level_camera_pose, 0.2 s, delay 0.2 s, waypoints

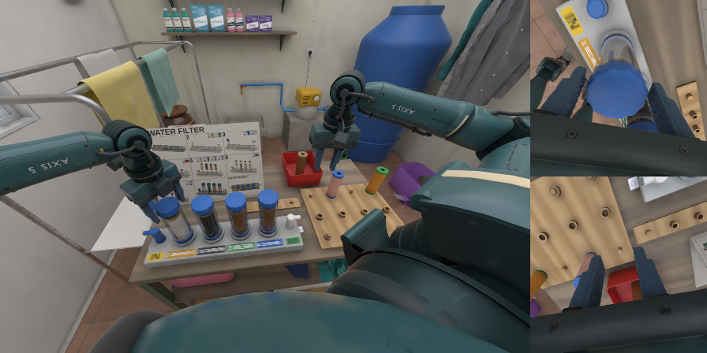R 173 320 402, 0 100 -1, -100 0 0, 34. L -259 379 297, 0 100 0, 49 0 87, 71. Base. Head -35 42. Camera 564, 0 67 74, 100 0 0
R543580350500600499400500500034 L435595324500600500549500587071 B500500500 E500500

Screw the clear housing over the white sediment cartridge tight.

R543580350500600500400500501034 L435595324500600500508500600031
